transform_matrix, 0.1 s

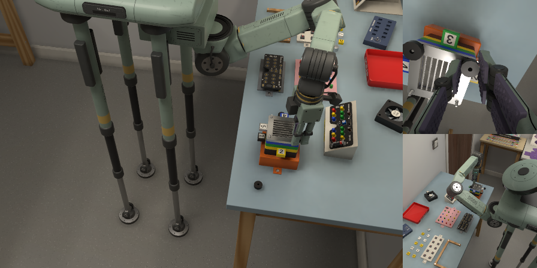R 527 -301 136, 0 0 -100, 35 -94 0, 22. Base. Camera 443 -1081 1025, -15 63 -77, 97 22 0
matrix: 0.937 0.350 -0.001 0.527 0.350 -0.937 0.002 -0.301 0.000 -0.002 -1.000 0.136; gripper: 0.022
base: 0.000 0.000 0.000

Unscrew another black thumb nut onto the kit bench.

matrix: 0.623 0.782 -0.002 0.527 0.782 -0.623 0.001 -0.301 0.000 -0.002 -1.000 0.137; gripper: 0.016
